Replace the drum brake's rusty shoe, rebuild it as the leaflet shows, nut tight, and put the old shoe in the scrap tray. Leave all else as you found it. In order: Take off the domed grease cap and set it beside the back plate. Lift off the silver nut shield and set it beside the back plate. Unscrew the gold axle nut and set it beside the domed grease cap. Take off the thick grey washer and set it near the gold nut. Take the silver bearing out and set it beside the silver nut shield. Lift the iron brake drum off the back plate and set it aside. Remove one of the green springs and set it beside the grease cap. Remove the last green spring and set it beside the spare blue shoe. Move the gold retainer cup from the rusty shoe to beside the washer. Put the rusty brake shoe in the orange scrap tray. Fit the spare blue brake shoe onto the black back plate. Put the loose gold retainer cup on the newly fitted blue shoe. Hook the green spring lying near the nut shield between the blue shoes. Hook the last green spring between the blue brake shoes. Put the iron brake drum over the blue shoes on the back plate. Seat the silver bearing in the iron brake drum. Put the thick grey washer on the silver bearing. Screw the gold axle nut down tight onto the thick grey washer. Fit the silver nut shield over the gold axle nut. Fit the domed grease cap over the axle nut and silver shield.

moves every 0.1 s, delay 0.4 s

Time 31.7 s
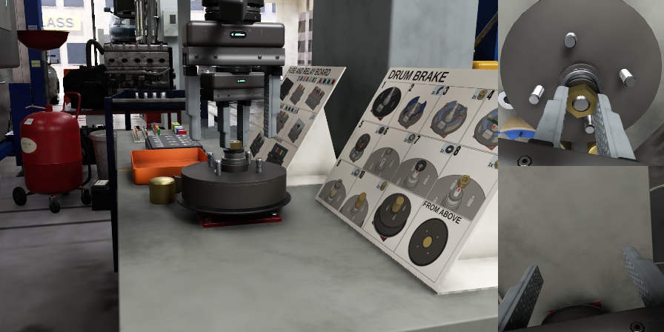C512 R493525393500600500403500474080e486427339 L491540467500600500425500434026e462443514

L501500500500433500500e500498499
L501500500500434500500e500496498
L501500500500433500500e500501500
L501500500500433500500e500501501
L501500500500433500500e500499499
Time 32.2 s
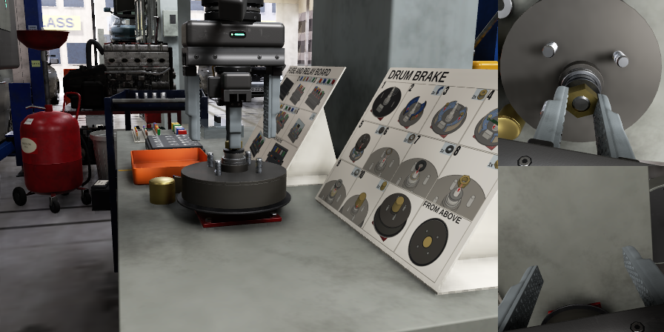C512 R493525393500600500403500474080e486427339 L491540467500600500527500404026e462448516

L501500500500434500500e500500500
L501500500500434500500e500498498
L501500501500433500500
L500500501500434500500e500499499
L500500501500433500500e500499499
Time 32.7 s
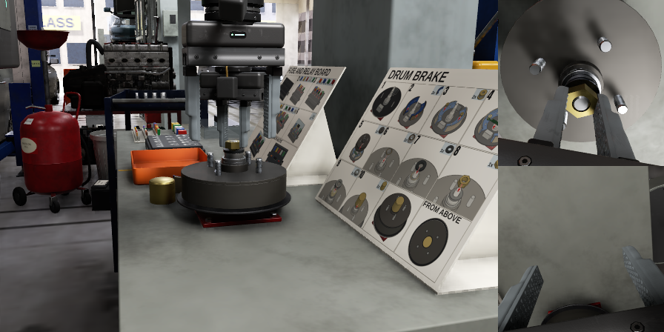C512 R493525393500600500403500474080e486427339 L491540467500600500598500482026e462447515

L500500500500434500500e500496497
L500500500500443500500
L500500500500458500500
L500500500500475500500
L500500500500489500500
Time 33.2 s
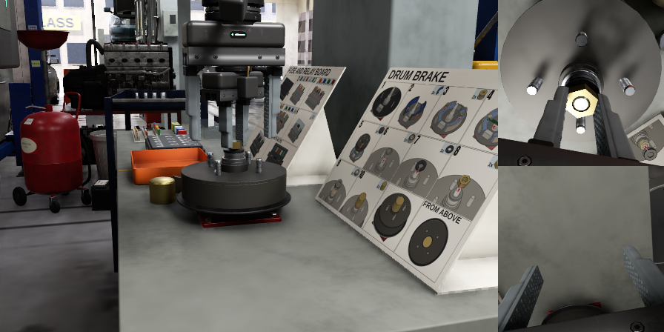C512 R493525393500600500403500474080e486427339 L491540467500600500559500581026e462447515

hold
hold
L500500500500500500513
hold
hold
